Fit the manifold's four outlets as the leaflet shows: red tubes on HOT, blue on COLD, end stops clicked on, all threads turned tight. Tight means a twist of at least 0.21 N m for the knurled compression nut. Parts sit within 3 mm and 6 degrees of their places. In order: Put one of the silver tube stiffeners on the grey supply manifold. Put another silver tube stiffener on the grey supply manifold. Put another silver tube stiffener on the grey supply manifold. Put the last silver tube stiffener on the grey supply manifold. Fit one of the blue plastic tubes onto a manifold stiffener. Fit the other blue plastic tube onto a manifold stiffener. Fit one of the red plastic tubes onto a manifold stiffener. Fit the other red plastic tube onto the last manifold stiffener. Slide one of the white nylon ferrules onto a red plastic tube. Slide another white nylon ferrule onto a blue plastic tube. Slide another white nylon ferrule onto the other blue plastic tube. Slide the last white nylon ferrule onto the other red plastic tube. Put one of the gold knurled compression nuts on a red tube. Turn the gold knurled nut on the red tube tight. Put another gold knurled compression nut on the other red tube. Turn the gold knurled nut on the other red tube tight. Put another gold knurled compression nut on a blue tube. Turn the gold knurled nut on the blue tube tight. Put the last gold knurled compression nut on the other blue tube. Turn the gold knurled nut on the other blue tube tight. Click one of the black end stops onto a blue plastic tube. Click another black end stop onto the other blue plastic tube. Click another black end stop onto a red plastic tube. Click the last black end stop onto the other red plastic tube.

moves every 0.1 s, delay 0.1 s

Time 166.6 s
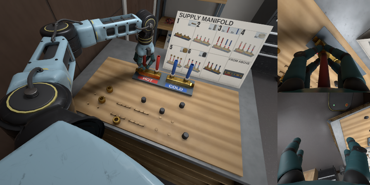C553 R626550247500600500428500569112t519434631i519566631m481566631r481434631e602514177 L507617382500600499595500530002t520508631i519490631m481492631r481510631e443557341 E544553

L500499499501576499500
L500499499501576499500
L500499499501576499500
L500499499500576500500
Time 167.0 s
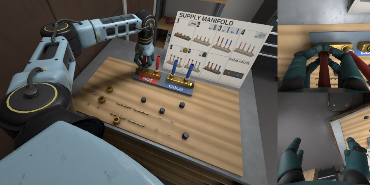C553 R626550247500600500428500569112t519434631i519566631m481566631r481434631e602514176 L507617382500600500587500450002t520508631i519490630m481492631r481510631e442557340 E544553

L500499499500576500500
L500499499500576500500e503497501
L500499499500575499500
L500499499500575499500
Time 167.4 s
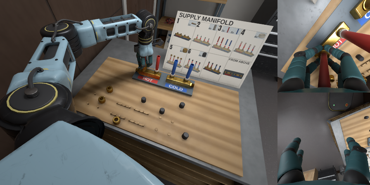C553 R626550247500600500428500569112t519434631i519566631m481566631r481434631e602514176 L507617382500600499512499401002t520508631i519490630m481492631r481510631e443557340 E544553

L500499499500574500500
L500499499500569500500
L500499499500550500500
hold
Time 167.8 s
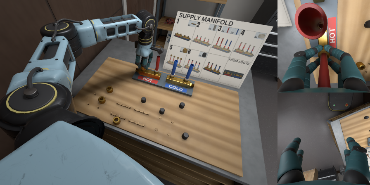C553 R626550247500600500428500569112t519434631i519566631m481566631r481434631e602514176 L507618382500600499445499416002t520508631i519490630m481492631r481510631e443557341 E544553

hold
hold
L500499499500501500500
hold
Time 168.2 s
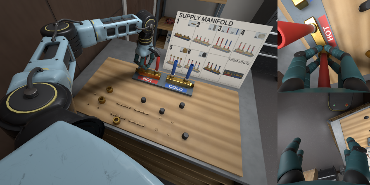C553 R626550247500600500428500569112t519434631i519566631m481566631r481434631e602514176 L507618383500600499426499432002t520508631i519490630m481492631r481510631e443557341 E544553

hold
Li500513494m500514493
Lt499496497i500508496m500509495r500491495
Lt499504500i500499499m500498499r500500499
L500499498500496500500t499509500i500493500m500491500r500507500
L500498498500477500500t499509501i500492501m500490501r500508501
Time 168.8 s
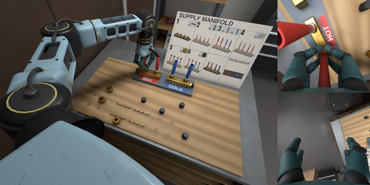C553 R626550247500600500428500569112t519434631i519566631m481566631r481434631e602514176 L507618383500600499426499432004t520510630i519489630m481491631r481511631e443557341 E544553

L500498498500455500500t499508501i500492502m500491501r500508501
L499499499500437500500t500504500i500496501
L499500499500429500500t500501500i500499500m500499500r500501500
L499500499500426500500t500499500e500499500
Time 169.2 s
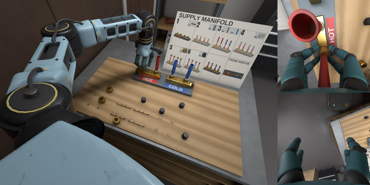C553 R626550247500600500428500569112t519434631i519566631m481566631r481434631e602514176 L507617382500600499465499406022t519519631i519481631m481481631r481519631e443558341 E544553

L499499499500425500500r500499500
L500499499500425500500
L500499499500425500500
L499499499500425500500
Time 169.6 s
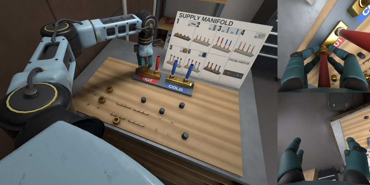C553 R626550247500600500428500569112t519434631i519566631m481566631r481434631e602514176 L507617382500600499535499406020t519518631i519482631m481481631r481519631e442557341 E544553

L499499499500425500500
L499499499500425500500
L500499499500425501500
L500500499500425501500e503498501
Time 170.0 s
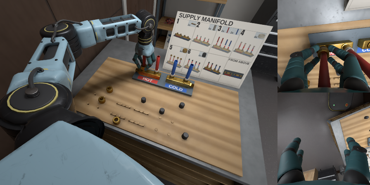C553 R626550247500600500428500569112t519434631i519566631m481566631r481434631e602514176 L507617383501600500592499462020t519518631i519482631m481481631r481518631e442558340 E544553

L500500499500424500500
L499499499500424500500
L499499499500425500500
L499499499499425500500
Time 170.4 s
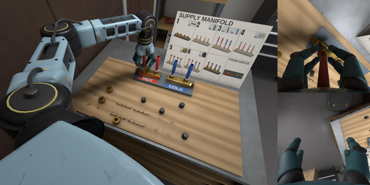C553 R626550247500600500428500569112t519434631i519566631m481566631r481434631e601514176 L507617383500600500586500551020t519518631i519482631m481481631r481518631e442557340 E544553

L500499499499425500500
L500499499500425500500
L500500499500425501500
L500500499500425501500
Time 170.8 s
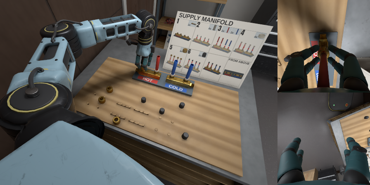C553 R626550247500600500428500569112t519434631i519566631m481566631r481434631e602514176 L507617383500600500531500595020t519518631i519482631m481481631r481518631e442558340 E544553

L499499499500425500500
L499499499500425500500e502498501
L499499499500424500500
L499499499499424500500
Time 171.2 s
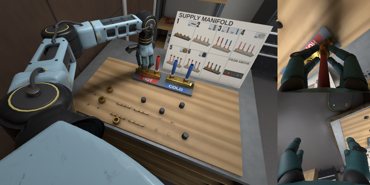C553 R626550247500600500428500569112t519434631i519566631m481566631r481434631e601514176 L507617383500600500452500588020t519518631i519482631m481481631r481518631e442558340 E544553

L499499499499424500500
L500499499500425500500
L500500499500429500500
L500500499500448500500
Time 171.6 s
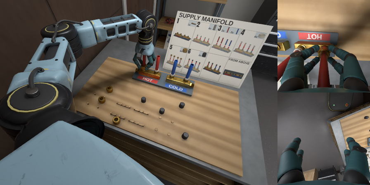C553 R626550247500600500428500569112t519434631i519566631m481566631r481434631e601514176 L507617383500600500403500524020t519518631i519482631m481481631r481518631e443558341 E544553

L499499499500470500500
L499499499
hold
hold
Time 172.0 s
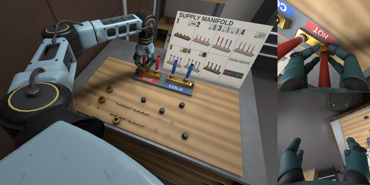C553 R626550247500600500428500569112t519434631i519566631m481566631r481434631e601514176 L507617383500600500402500479020t519518631i519482631m481481631r481518631e443558341 E544553

hold
Lt500495500i500505500m500506500r500494500
hold
Lt500495500i500505500m500506500r500494500
Lt500497500i500505500m500506500r500494500
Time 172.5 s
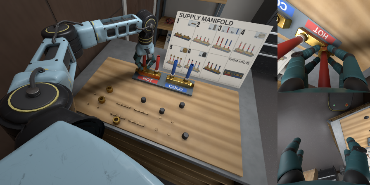C553 R626550247500600500428500569112t519434631i519566631m481566631r481434631e601514176 L507617383500600500402499478013t519515631i519485631m481486631r481514631e443558341 E544553

Lt500500499i500505500m500501500r500499500
L500499499500504500500t500499499i500501500m500502499r500498499
L500500499500524500500t500495498i500506497m500507497r500493497
L499500499500546500500t500491497i500511495m500513494r500487494
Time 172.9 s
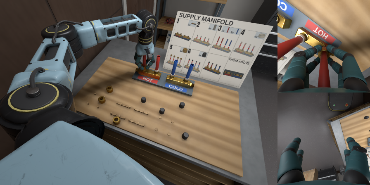C553 R626550247500600500428500569112t519434631i519566631m481566631r481434631e601514176 L507617383500600500402499480010t519514631i519488631m481488632r481513632e443559341 E544553

L499499499500563499500t500489496i500514493m500516493r500484493
L499499499500571499500
L500499499500574499500m500513494
L500499499501576500500e502496501
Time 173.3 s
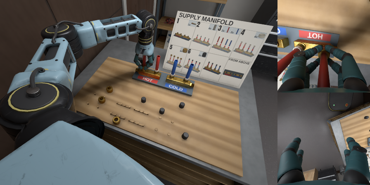C553 R626550247500600500428500569112t519434631i519566631m481566631r481434631e601514176 L507617382500600499406500535004t519510630i519490630m481491630r481510631e442559340 E544553

L500498499501576500500
L500498499501576500500
L500499499500576500500
L500498499500576499500
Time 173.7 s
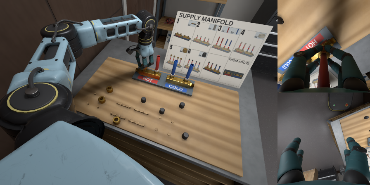C553 R626550247500600500428500569112t519434631i519566631m481566631r481434631e602514176 L507618382500600500472500596004t519509630i519490630m481491630r481510630e443558341 E544553

L500498499500576499500
L500498499501575499500
L500499499501575499500
L500499499501576500500
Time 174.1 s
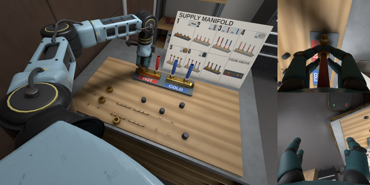C553 R626550247500600500428500569112t519434631i519566631m481566631r481434631e602514176 L507618382500600499542500591004t519509630i519489630m481491630r481510630e443558340 E544553

L500499499501576500500
L500498499501576500500
L500498499500576499500
L500498499500576499500e500496500
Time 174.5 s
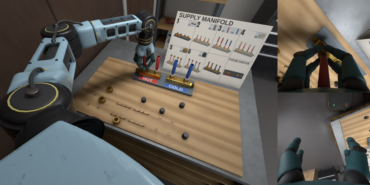C553 R626550247500600500428500569112t519434631i519566631m481566631r481434631e602514176 L507618382500600500598500520003t519509630i519489630m481491630r481510630e443558340 E544553

L500499499500576499500
L500499499501575500500
L500499499501575500500
L500498499500576500500
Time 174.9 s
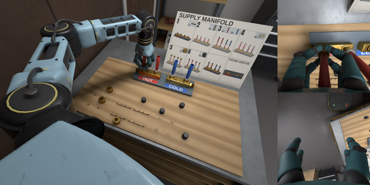C553 R626550247500600500428500569112t519434631i519566631m481566631r481434631e602514176 L507618382500600500581500442003t519509630i519490630m481491630r481510630e443557341 E544553

L500498499500576500500
L500499499500576500500
L500499499500576499500
L500498499500576499500
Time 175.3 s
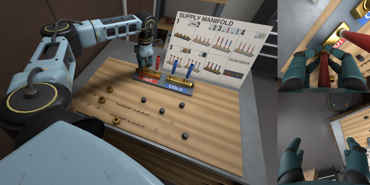C553 R626550247500600500428500569112t519434631i519566631m481566631r481434631e602514176 L507618382500600500522500403003t519509630i519490630m481491630r481510631e443557340 E544553

L500498499500574500500
L500498499500568500500
L500498499500549500500
L500498499500528500500
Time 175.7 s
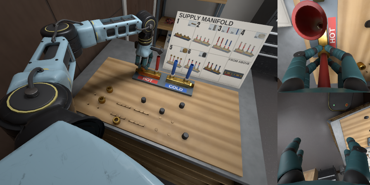C553 R626550247500600500428500569112t519434631i519566631m481566631r481434631e602514176 L507618382500600499438499421003t519509630i519490630m481491630r481510631e443558340 E544553

hold
hold
hold
hold
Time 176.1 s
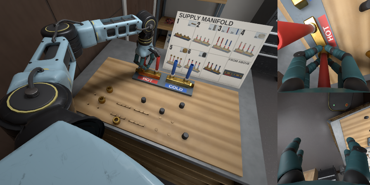C553 R626550247500600500428500569112t519434631i519566631m481566631r481434631e602514176 L507618382500600499426499432003t519509630i519490630m481491630r481510631e443558340 E544553

hold
hold
hold
hold
L500497498
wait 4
Lt499495498i500511496m500510495r500488495
Lt499501500i500504498m500503498r500496498
Lt499507501i500495500m500494500r500505500
L500498499500496500500t499508501i500493501m500491501r500508500
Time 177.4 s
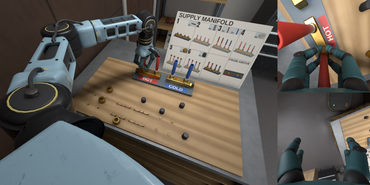C553 R626550247500600500428500569112t519434631i519566631m481566631r481434631e602514176 L507618382500600499426499432006t519511630i519489630m481490630r481511631e443558340 E544553

L500498499500477500500t499508501i500492501m500491501r500508500e502496501
L500499499500455500500i500495501m500493501
L499500499500437500500t500501500i500498500m500497500r500502500
L499500499500429500500m500499500
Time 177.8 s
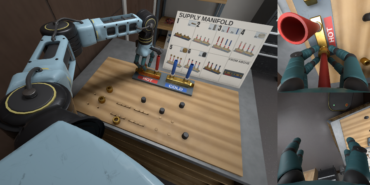C553 R626549247500600500428500569112t519434631i519566631m481566631r481434631e601514177 L507617383500600499456499410021t518519631i519482631m481481631r481519631e443556341 E544553

L499500499500426500500m500501500r500499500
L499499499500425500500
L499499499500425500500
L499499499500425500500
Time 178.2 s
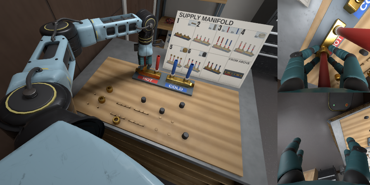C553 R626549247500600500428500569112t519434631i519566631m481566631r481434631e601514176 L507617383500600499535499406020t518518631i519482631m481482631r481518631e442557341 E544553

L499499499500425500500
L499499499500425500500
L499500499500425500500
L500500499500425500500e501499500
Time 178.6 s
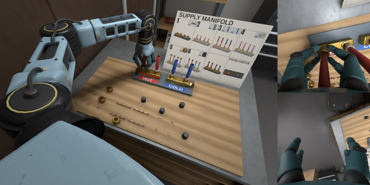C553 R626549247500600500428500569112t519434631i519566631m481566631r481434631e601514176 L507617383501600500588499452020t518518631i519482631m481482631r481518631e442557340 E544553

L500499499500425500500
L500499498500425500500
L500499498499425500500
L500499499499425500500
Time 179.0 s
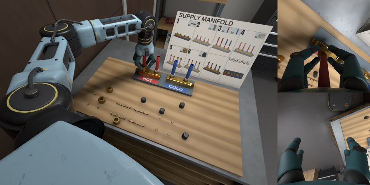C553 R626550247500600500428500569112t519434631i519566631m481566631r481434631e601514176 L507617382501600500591499541020t518518631i519482631m481482631r481518631e442558340 E544553

L500499499499425500500
L499500499499425501500
L499500499500424501500
L499499499500424501500e503500501
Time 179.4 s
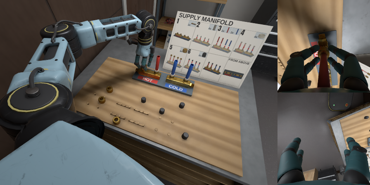C553 R626550247500600500428500569112t519434631i519566631m481566631r481434631e602514176 L507617382500600500541500591020t518518631i519482631m481482631r481518631e442558340 E544553

L500499499500425500500
L500499499500425500500
L499499499500425500500
L499499499499425500500
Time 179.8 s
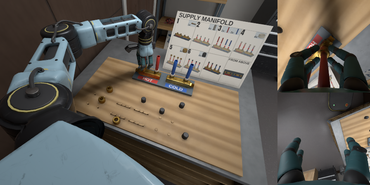C553 R626550247500600500428500569112t519434631i519566631m481566631r481434631e601514176 L507617382500600500461500592020t518518631i519482631m481482631r481518631e442558340 E544553

L499499499499425500500
L499500499499425500500e503500501
L499500499500425500500
L500499499500428500500
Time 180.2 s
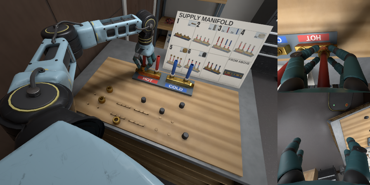C553 R626550247500600500428500569112t519434631i519566631m481566631r481434631e601514176 L507617382500600500403500524020t518518631i519482631m481482631r481518631e442559340 E544553

L500499499500447500500
hold
hold
L499499499500496500500
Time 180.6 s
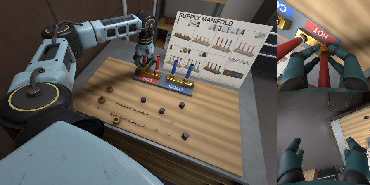C553 R626550247500600500428500569112t519434631i519566631m481566631r481434631e601514176 L507617382500600500402500479020t518518631i519482631m481482631r481518631e443559340 E544553

hold
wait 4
L499500499
L499501499
hold
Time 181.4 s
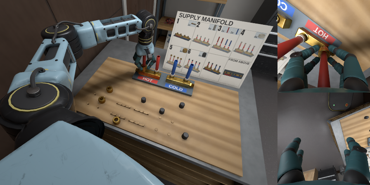C553 R626550247500600500428500569112t519434631i519566631m481566631r481434631e601514176 L507617382500600500402500478020t518518631i519482631m481482631r481518631e442559340 E544553

hold
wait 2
Lt500495500i500505500m500505500r500496500
hold
L500499499500501500500t500495500m500505500r500496500
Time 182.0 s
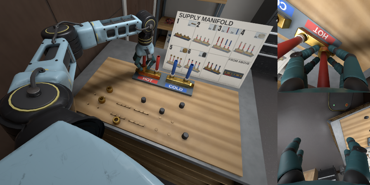C553 R626550247500600500428500569112t519434631i519566631m481566631r481434631e601514176 L507618382500600500402500478019t518517631i519483631m481483631r481517631e442559340 E544553

Lt500495500i500505500m500505500r500496500
Lt501500500i500505500m500501500r500496500
L499499499500504500500t500501500i500505500r500501500
L499500499500523500500t500497499i500503499m500505498r500497499
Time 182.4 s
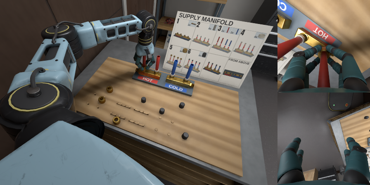C553 R626550247500600500428500569112t519434631i519566631m481566631r481434631e602514176 L507618382500600500402500479009t519513631i519488631m481486632r481513631e443559340 E544553

L499500499500545500500t500492497i500508496m500510496r500491496
L499500499500563500500t500490496i500512494m500514494r500487494
L499499499501572500500t500491496i500513494m500514494r500486494
L499499499501575500500i500513494m500514494e501495501
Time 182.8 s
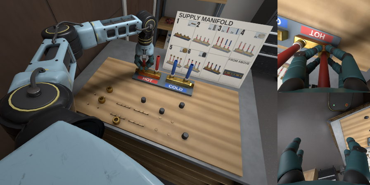C553 R626550247500600500428500569112t519434631i519566631m481566631r481434631e601514176 L507618382500600499403500525003t519510630i519490630m481489630r481512630e442559340 E544553

L499498499501575499500t499493497
L499498499500575500500
L499498500500575500500
L500498500500576500500
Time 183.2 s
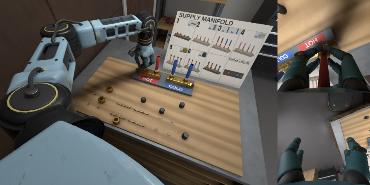C553 R626550247500600500428500569112t519434631i519566631m481566631r481434631e601514176 L506618382500600500444500583002t519509629i519490630m481490630r481511630e442558340 E544553

L500498500501576499500
L500499499501576499500
L500499499501576499500
L500498499501576500500
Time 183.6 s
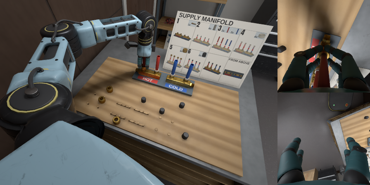C553 R626550247500600500428500569112t519434631i519566631m481566631r481434631e602514176 L507618382500600500533500595002t519509629i519490630m481490630r481511630e442558340 E544553

L500498499500576500500
L500498499500576500500
L500498499500576499500
L500498499501576499500
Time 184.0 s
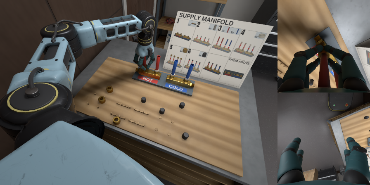C553 R626550247500600500428500569112t519434631i519566631m481566631r481434631e602514176 L507618382500600499587500549002t519509629i519490630m481490630r481511630e442558340 E544553

L500498499501576499500e500497500
L500498499501576499500
L500498499500574500500
L500498499500564500500
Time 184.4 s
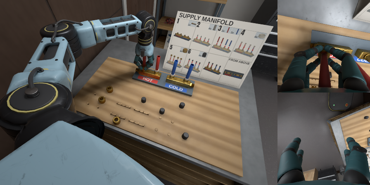C553 R626550247500600500428500569112t519434631i519566631m481566631r481434631e602514176 L507618382500600500595500469002t519509629i519490630m481490630r481511630e442558340 E544553

L500498499500553500500
L500498499500544500500
L500498499500539499500
L500498498500534499500
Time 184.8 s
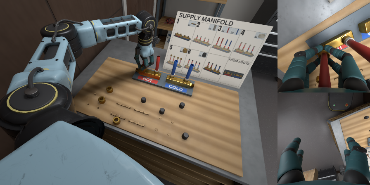C553 R626550247500600500428500569112t519434631i519566631m481566631r481434631e602514176 L507618382500600499557499418002t519509629i519490630m481490630r481511630e443558340 E544553

L500498498500528499500
L500498498500524500500
L500498498500522500500
L500498498501521500500
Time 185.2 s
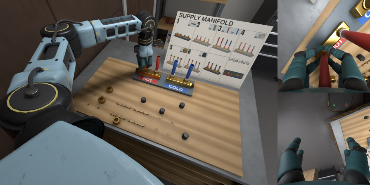C553 R626550247500600500428500569112t519434631i519566631m481566631r481434631e602514176 L507618382500600499527499404002t519508629i519490630m481491630r481511630e442558340 E544553

L500498498501521500500
L500498498500521500500
L500498498500520500500
L500498498500517500500
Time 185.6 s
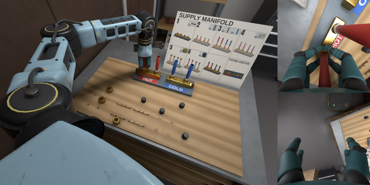C553 R626550247500600500428500569112t519434631i519566631m481566631r481434631e602514176 L507618382500600499502499400001t520507629i519490630m481492630r481511630e443558340 E544553

L500498498500513500500
L500498498500509500500
L500498498500508500500
L500498498500507500500
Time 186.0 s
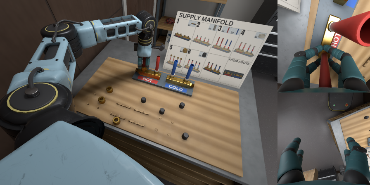C553 R626550246500600500428500569112t519434631i519566631m481566631r481434631e601514176 L506618382500600499489499401000t520506628i519491630m481493629r481511630e443558340 E544553

L500498498500507500500
L500498497500507500500
L500498497500508499500
L500498497500508499500
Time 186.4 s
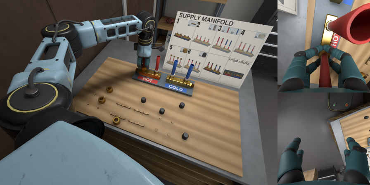C553 R626550246500600500428500569112t519434631i519566631m481566631r481434631e602514176 L507618382500600499481499402000t521505628i519491630m481494629r481511630e443558340 E544553

L500498498500508500500
L500497497500507500500
L500497497500507500500
L500498497500507500500
